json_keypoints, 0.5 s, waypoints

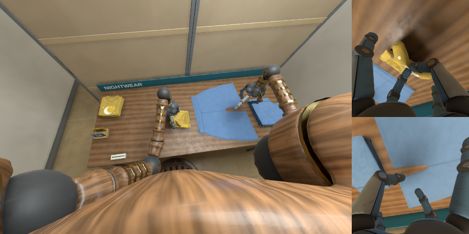R 547 -658 188, 0 0 -100, 87 49 0, 45, tips 0 -33 179, 146 0 157, 0 32 179, -146 0 158. L 545 -59 122, 0 -16 -99, 4 99 -16, 0, tips 0 12 174, 116 0 177, 0 -7 173, -116 0 177. Base. Camera 98 -15 969, 44 -7 -89, -16 -99 0
{"right": {"points": [547.6, -657.6, 308.2, 518.9, -674.1, 188.3, 575.8, -641.7, 188.1], "thumb": [0.0, -32.7, 179.1], "index": [146.1, 0.0, 157.2], "middle": [-0.1, 32.4, 178.7], "ring": [-145.5, 0.0, 157.8]}, "left": {"points": [545.3, -39.9, 240.1, 545.4, -49.1, 120.1, 544.6, -69.0, 123.3], "thumb": [0.0, 12.3, 174.1], "index": [116.0, 0.0, 177.3], "middle": [0.5, -7.4, 172.6], "ring": [-115.9, 0.0, 176.9]}, "base": [0.0, 0.0, 0.000]}

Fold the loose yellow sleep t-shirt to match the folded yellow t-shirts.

{"right": {"points": [547.6, -657.2, 308.5, 518.6, -673.9, 188.6, 576.0, -641.2, 188.4], "thumb": [0.0, -32.9, 179.2], "index": [146.3, 0.0, 157.0], "middle": [-0.1, 32.9, 178.9], "ring": [-145.5, 0.0, 158.2]}, "left": {"points": [544.6, -50.7, 259.9, 544.9, -57.5, 139.6, 544.0, -77.3, 142.4], "thumb": [0.0, -6.4, 161.0], "index": [115.6, 0.0, 177.4], "middle": [0.2, 19.2, 151.5], "ring": [-116.2, 0.0, 176.8]}, "base": [0.1, 0.1, 0.000]}
